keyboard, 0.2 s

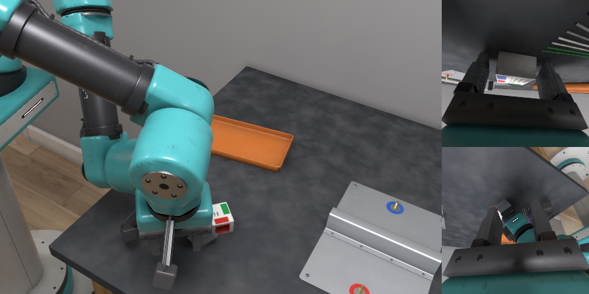R -51 534 414, -3 98 17, -99 0 -15, 46. L -22 667 559, 48 86 14, -29 0 96, 74. Camera 689, 2 66 76, 100 -3 0

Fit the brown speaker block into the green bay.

L> x40
